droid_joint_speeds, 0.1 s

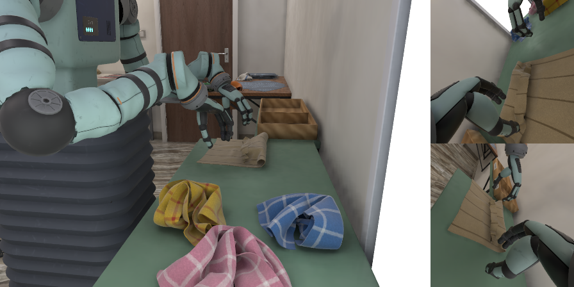R joints 30 40 -51 125 47 -75 36, 377 -53 81, 20 0 -98, 56 82 11, 39, tips 12 14 105, 18 65 106, 3 65 105. L joints 5 21 -14 124 52 -85 10, 410 156 78, 20 0 -98, -75 64 -16, 45, tips 12 -11 105, 18 -69 106, 3 -68 106. Torso joints 311. Base. Camera 482 -786 297, -14 95 -29, 99 14 -1

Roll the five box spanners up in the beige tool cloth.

[0.20, 0.00, -0.16, -0.16, 0.35, 0.25, -0.45, 0.50, 0.000, 0.000, 0.000, 0.000, 0.000, 0.000, 0.000, 0.000, 0.000, 0.08, 0.37, -0.01, -0.09, 0.72, -0.01, -0.44, 0.44, 0.000, 0.000, 0.000, 0.000, 0.000, 0.000, 0.000, 0.000, 0.000, 0.000, 0.000, 0.000, 0.00]
